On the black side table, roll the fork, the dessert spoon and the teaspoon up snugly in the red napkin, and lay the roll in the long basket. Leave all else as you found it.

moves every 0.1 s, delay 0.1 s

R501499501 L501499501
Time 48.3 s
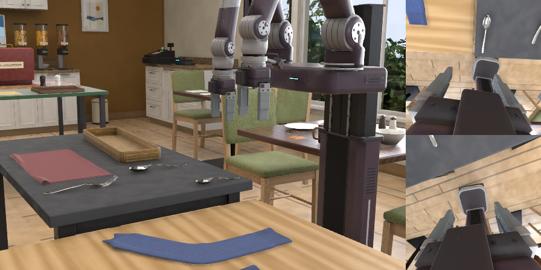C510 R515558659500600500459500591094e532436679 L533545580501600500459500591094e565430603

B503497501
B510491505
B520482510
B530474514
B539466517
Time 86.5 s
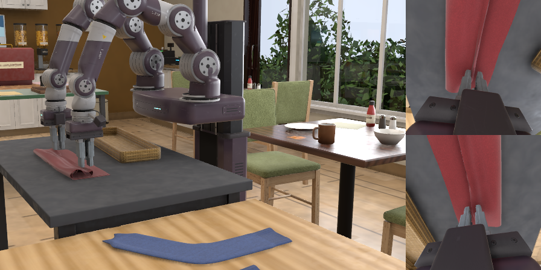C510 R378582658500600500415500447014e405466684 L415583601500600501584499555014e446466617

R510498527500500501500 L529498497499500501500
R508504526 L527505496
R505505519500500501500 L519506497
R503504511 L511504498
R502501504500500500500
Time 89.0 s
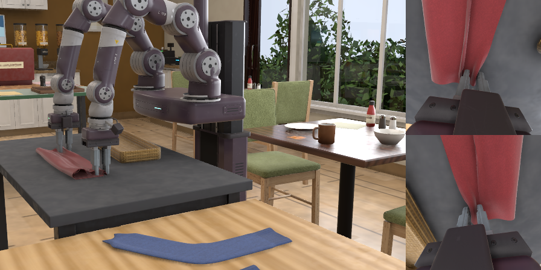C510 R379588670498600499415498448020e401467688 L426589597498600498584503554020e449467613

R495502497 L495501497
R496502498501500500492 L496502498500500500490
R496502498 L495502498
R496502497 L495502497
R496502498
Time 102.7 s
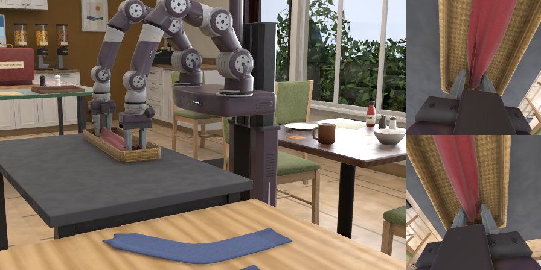C510 R401584727500600500412500453036e432466743 L446584644500600500588500547036e476466660

R501484500 L500484500
R501476500 L500476500
R501470501499500500524 L501470501500500499524
R505467503 L506467503
R511467506500500500500 L512467506
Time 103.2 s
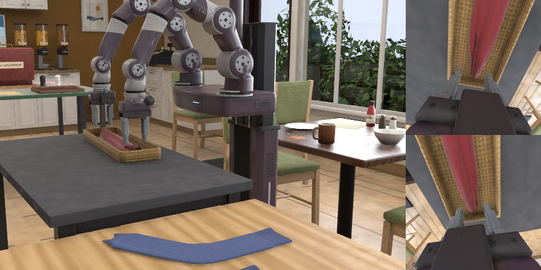C510 R402573727500600499412499453060e436459745 L446574644500600500588500547060e480460662

R522470511 L522470511
R530474516 L530474516
R529480515 L529480515
R522486512 L522486512
R511493506 L512493506
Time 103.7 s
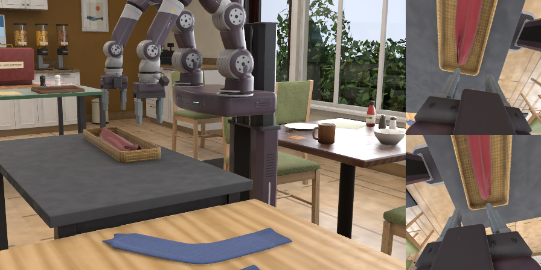C510 R414559734499600499412499453060e450447752 L458560651500600500588501547060e494448669

R503498502
R500499500
hold
hold
hold
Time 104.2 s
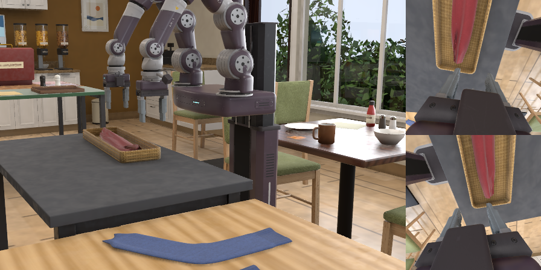C510 R415558734500600500412500453060e452446754 L459559651500600500588500547060e496446670

hold
hold
hold
hold
hold
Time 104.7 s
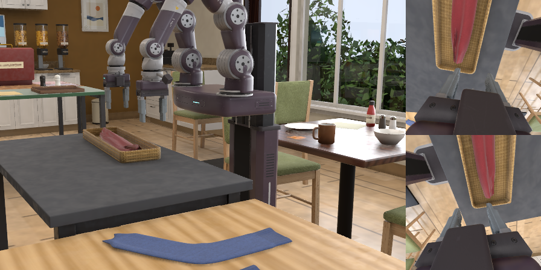C510 R415558735500600500412500453060e452446754 L459559651500600500588500547060e496446670

hold
hold
hold
hold
hold
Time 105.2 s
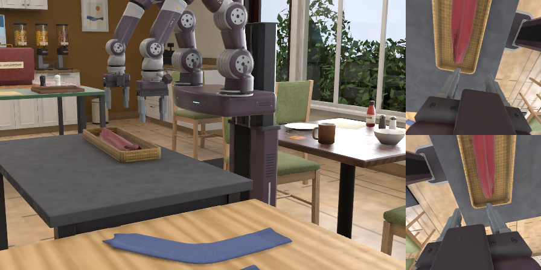C510 R415558735500600500412500453060e452446754 L459559651500600500588500547060e496446670

done
